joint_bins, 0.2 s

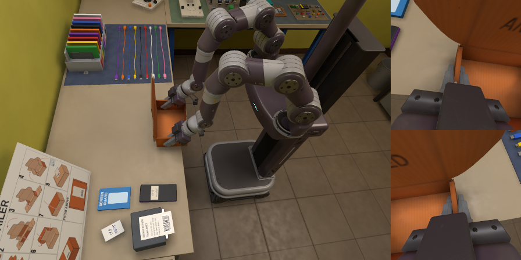R joints -16 39 45 90 26 -36 -10, 520 -114 796, 66 -7 -75, -4 -100 6, 15. L joints -15 42 40 94 16 -37 -6, 522 103 796, 66 -1 -75, -6 -100 -4, 14. Torso joints 699. Base. Camera 560 641 1709, -16 -54 -83, -99 14 10

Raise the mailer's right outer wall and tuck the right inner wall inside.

128 128 128 128 129 128 127 0 128 128 128 128 128 128 128 0 128 128 128 128
